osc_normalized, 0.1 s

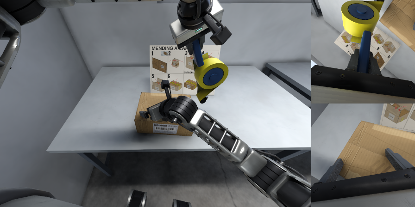R 445 82 121, 54 51 -67, 68 -74 -1, 110. L 522 -45 357, 62 -24 -75, -24 85 -47, 22. Base. Head 10 46. Camera 119 14 490, 69 12 -72, 18 -98 0

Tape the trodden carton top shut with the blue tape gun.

[0.000, 0.000, 0.000, 0.000, 0.000, 0.000, -1.00, -0.010, -0.111, -0.071, 0.091, -0.004, -0.063, 1.00, 0.000, 0.000, 0.000, 0.000, 0.000]
